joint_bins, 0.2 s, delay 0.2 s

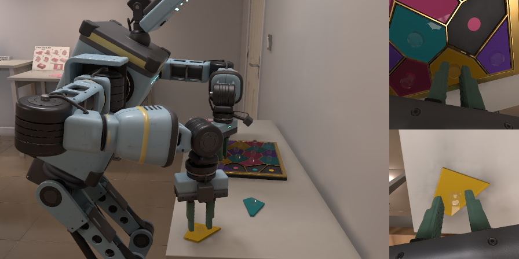R joints 114 99 -95 123 -94 82 -82, 333 -488 27, 0 1 -100, 96 27 0, 31. L joints 116 2 -94 98 -93 86 61, 398 -75 35, 0 -1 -100, -58 -82 0, 17. Torso joints 391. Base. Camera 334 -1221 472, -2 96 -29, 100 3 2

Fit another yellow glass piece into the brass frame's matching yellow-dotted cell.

128 128 128 127 129 128 127 71 128 128 128 128 128 128 128 1 128 128 128 128
